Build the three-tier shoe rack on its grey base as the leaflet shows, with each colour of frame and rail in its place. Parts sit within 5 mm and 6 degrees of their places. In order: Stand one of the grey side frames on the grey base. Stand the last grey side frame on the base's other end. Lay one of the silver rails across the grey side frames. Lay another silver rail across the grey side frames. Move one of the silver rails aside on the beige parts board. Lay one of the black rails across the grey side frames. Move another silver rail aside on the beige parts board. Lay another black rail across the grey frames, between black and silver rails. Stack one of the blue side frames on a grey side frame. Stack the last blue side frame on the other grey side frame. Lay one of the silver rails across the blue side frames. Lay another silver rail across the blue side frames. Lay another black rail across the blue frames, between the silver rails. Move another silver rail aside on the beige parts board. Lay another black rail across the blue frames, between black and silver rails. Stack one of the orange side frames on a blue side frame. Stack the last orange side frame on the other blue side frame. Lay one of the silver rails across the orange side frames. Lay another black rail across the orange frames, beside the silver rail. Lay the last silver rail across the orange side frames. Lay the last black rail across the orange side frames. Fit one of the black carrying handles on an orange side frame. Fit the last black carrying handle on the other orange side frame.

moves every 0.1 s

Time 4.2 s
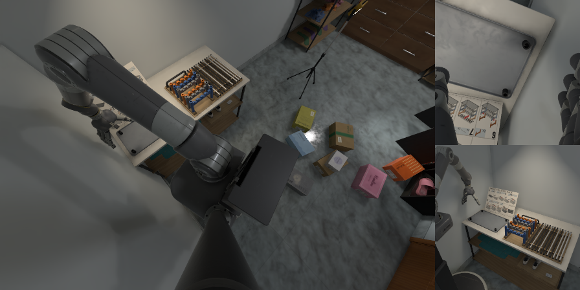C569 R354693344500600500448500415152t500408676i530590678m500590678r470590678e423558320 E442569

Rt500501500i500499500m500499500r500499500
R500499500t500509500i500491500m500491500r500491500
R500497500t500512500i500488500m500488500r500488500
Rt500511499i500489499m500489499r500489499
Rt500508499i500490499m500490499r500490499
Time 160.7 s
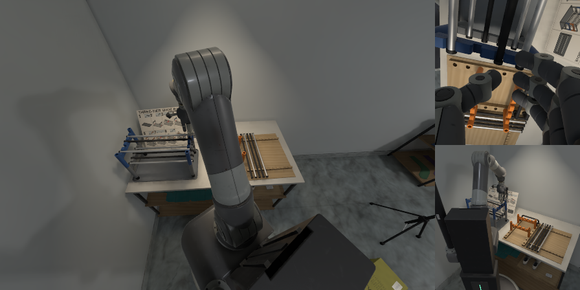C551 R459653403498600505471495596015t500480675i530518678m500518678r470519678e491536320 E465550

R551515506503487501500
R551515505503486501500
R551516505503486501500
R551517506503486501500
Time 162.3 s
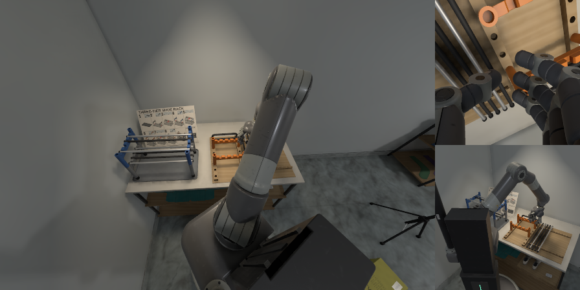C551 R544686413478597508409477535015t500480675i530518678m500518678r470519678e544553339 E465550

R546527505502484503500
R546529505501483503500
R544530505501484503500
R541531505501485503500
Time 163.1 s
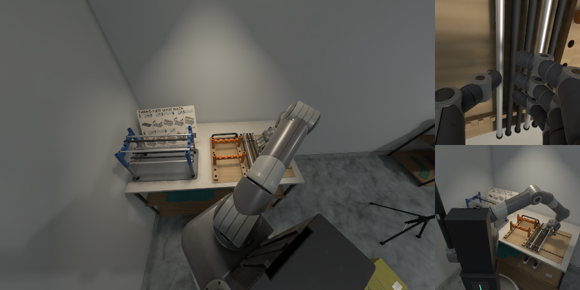C551 R579711417467594497406467492015t500480675i530518678m500518678r470519678e569585348 E465550

hold
hold
hold
R498507501
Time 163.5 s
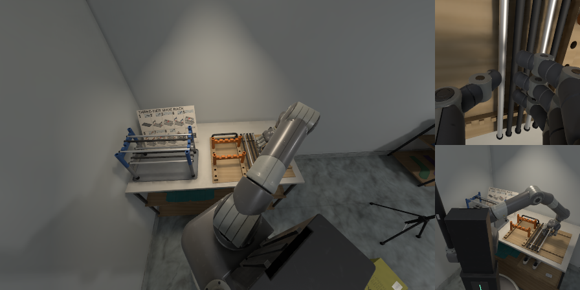C551 R579711418468595497406467491015t500480675i530518678m500518678r470519678e569585348 E465550

R497514501
R498517501
R499517501
R499515500
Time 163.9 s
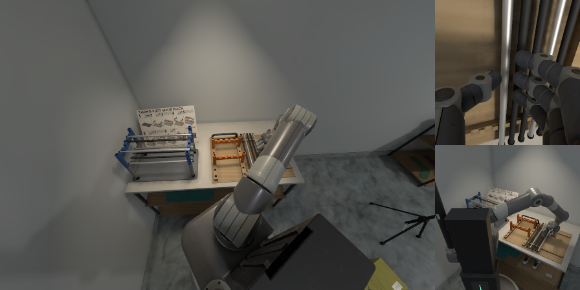C551 R578717418468595497406467492015t500480675i530518678m500518678r470519678e569590350 E465550

R499514500t500503500i500497500m500496500r500496500
R500509500t500504500i500496500m500495500r500495500
R500505500m500495500
R499503500t500499500i500497500m500502500r500500501
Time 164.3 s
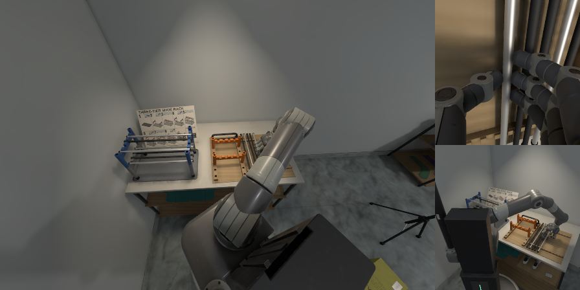C551 R578721418467594497406467492009t500482676i530515678m500514678r470515678e570593351 E465550

Rt500502499i500501500m500498499r500499499
Rt500507497i500498499m500496498r500497498
Rt500513495i500495498m500493498r500494498
R499500500t500513495m500493498
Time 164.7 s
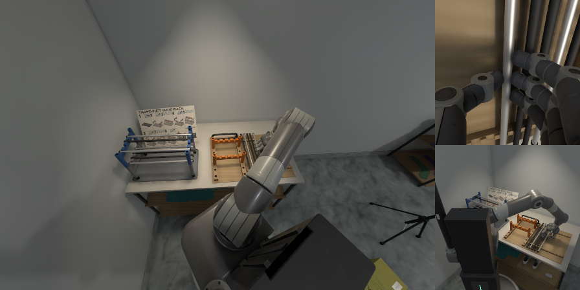C551 R578722418467595497406467492008t500483675i530514677m500514678r470514677e570593351 E465550

R500491500500500499500m500493498r500493498
R502483500500500498500i500494498
R508483500501500495500m500492497
R514489500501500491500
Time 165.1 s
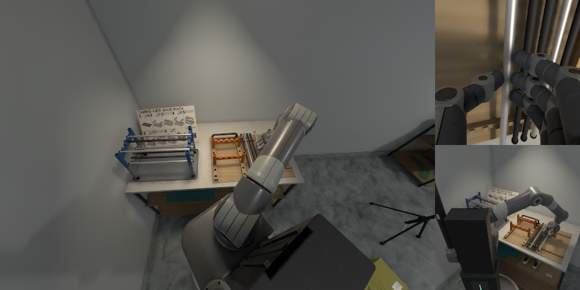C551 R581716418473596498404473491007t500483675i530514677m500514678r470514678e569588350 E465550

R520495501500500488500
R522499501500500486500
R519503501501500488500
R513507501501500492500
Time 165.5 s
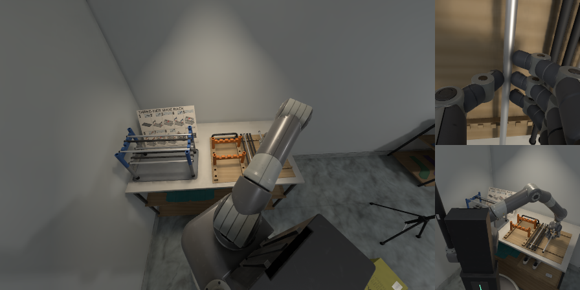C551 R590716419490600499401490491007t500483675i530514677m500514678r470514678e564584351 E465550

R507513500500500495500
R502515501
R500509500
hold
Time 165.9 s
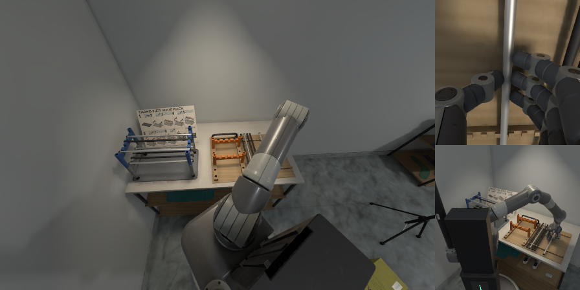C551 R591721419493600499401493491007t500483675i530514677m500514678r470514678e563587353 E465550

hold
R500500500
Rt500509496i500496498m500494498r500495498
Rt500503499i500499500m500498500r500498500
Rt500499500i500501500m500501500r500501500
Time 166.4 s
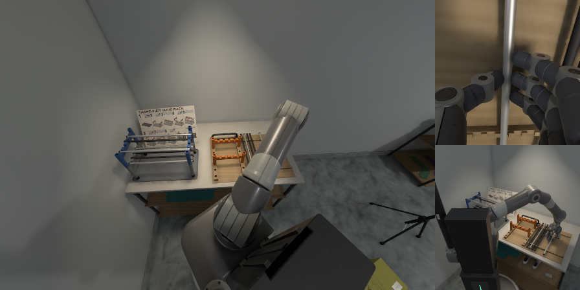C551 R591721419493600499401493491008t500483675i530514677m500514678r470514678e563587353 E465550

Rt500498500i500502500m500502500r500502500
Rt500498500i500502500m500502500r500502500
hold
R500498500r500501500
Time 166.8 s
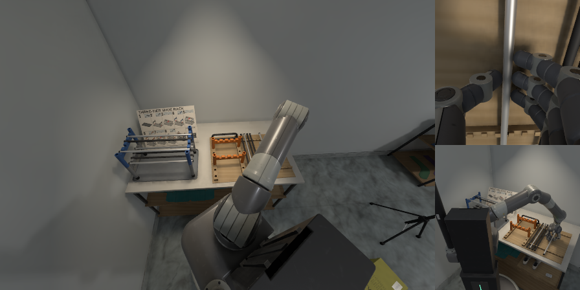C551 R591721419493600499401493491012t500481675i530516677m500516678r470516678e563587353 E465550

R500489500i500501500m500502500r500502500
R498480500500500501500t500499500i500502500e495486496
R490478499500500504500m500502500r500502500
R480483498500500508500r500501500
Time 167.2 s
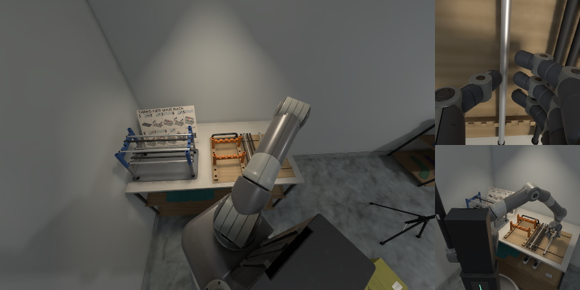C551 R590715419492600499401492491014t500480675i530517677m500518678r470518678e562582352 E465550

R472490497499500512500t500500501
R466495496498500515500
R469497497499500513500i500500501
R478498498499500510500m500499500
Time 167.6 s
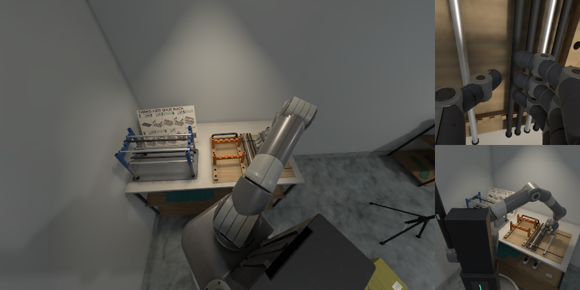C551 R576711417473596498404473492015t500480676i530518678m500519678r470519678e565581349 E465550

R488499499499499506500
hold
R499500500500500501500
hold
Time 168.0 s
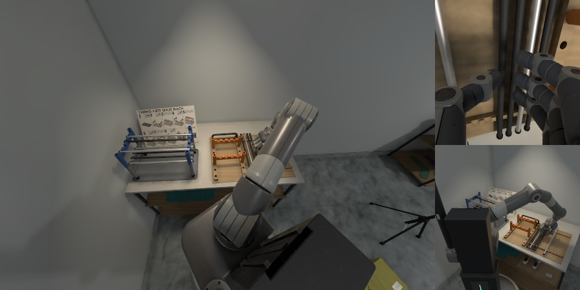C551 R572711417468595497406468491014t500480676i530518678m500518678r470519678e566582349 E465550

R500501500
R499508500
R498514500
R498517500
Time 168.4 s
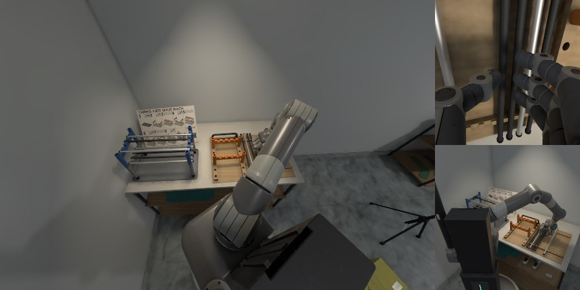C551 R572713417467595497406467491014t500480676i530518678m500518678r470519678e566584350 E465550

R499516500
R500515500
R500514500t500505500i500495500m500495500r500496500
R499509500t500506500i500494500r500495500
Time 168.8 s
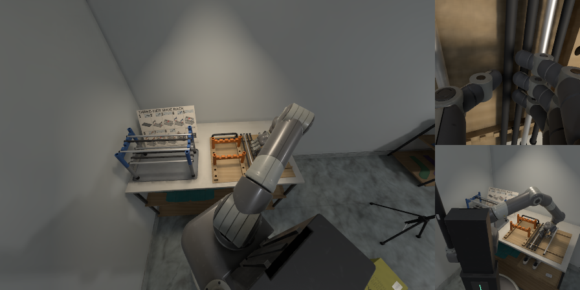C551 R572721417467594497406467491013t500481676i530517678m500517678r470518678e567589351 E465550

R499505500i500495500m500498500
Rt500502499i500499499m500499499r500501500
Rt500506497i500497498m500496498r500498499
Rt500511495i500494498m500493498r500495498
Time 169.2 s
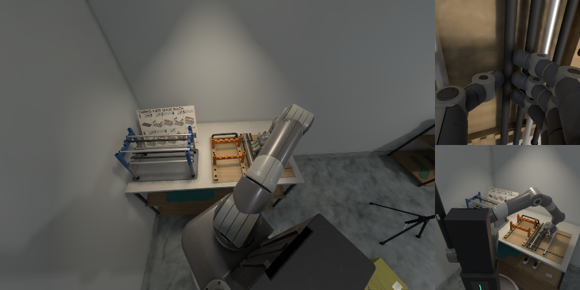C551 R572721417467594497406467492009t500483676i530515678m500515678r470515678e568590351 E465550

Rt500515493i500491497m500491497r500493497
R499500500t500514494
R499491500
R499478500i500492497
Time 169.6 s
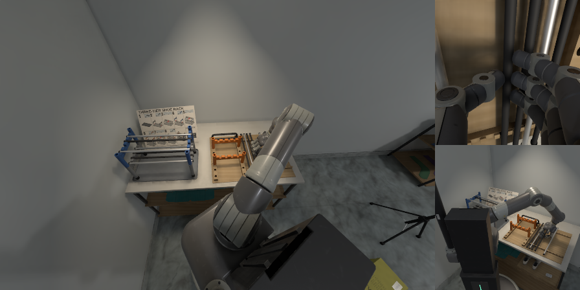C551 R571720417467594497406467492007t500484676i530514678m500514678r470515677e567589351 E465550

R497464499
R493456498500501500500
R483455496500503499500
R473456494500504499500
